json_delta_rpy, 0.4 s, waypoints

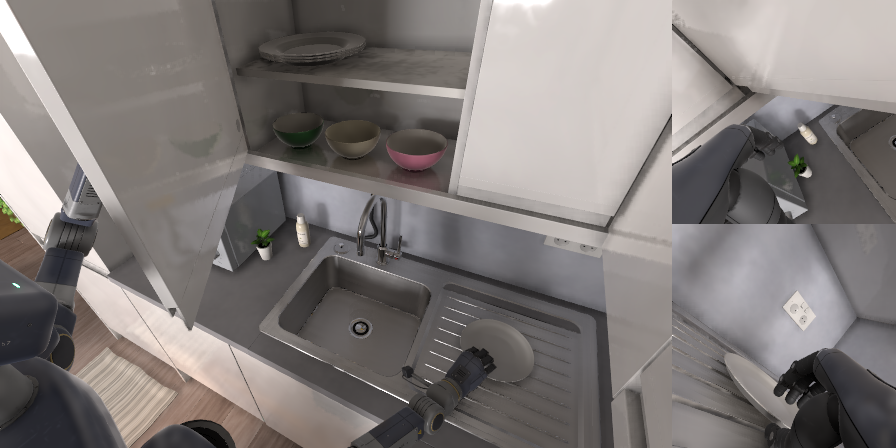R 673 -504 30, 66 -33 -68, 64 -23 73, 29, tips 15 23 124, 23 68 126, 4 68 126, -13 68 122, -27 70 109. L 533 226 494, 4 -6 -100, -100 2 -4, 96, tips 15 12 123, 21 -106 124, 4 -106 125, -13 -107 122, -28 -104 102. Camera 78 -449 949, 67 40 -63, 47 -88 -6

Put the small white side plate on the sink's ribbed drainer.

{"right": {"position": {"x": -33.4, "y": 16.6, "z": 16.4}, "rotation": {"roll": 0.0, "pitch": 0.1, "yaw": 0.0}, "grip": 0.81, "thumb": {"thumb_x": -0.1, "thumb_y": -31.2, "thumb_z": -2.0}, "index": {"index_x": -2.3, "index_y": 21.3, "index_z": 0.0}, "middle": {"middle_x": 0.0, "middle_y": 19.9, "middle_z": 0.0}, "ring": {"ring_x": 0.0, "ring_y": 21.3, "ring_z": 0.0}, "little": {"little_x": -0.1, "little_y": 21.7, "little_z": 0.0}}, "left": {"position": {"x": 0.2, "y": 0.1, "z": -0.2}}}
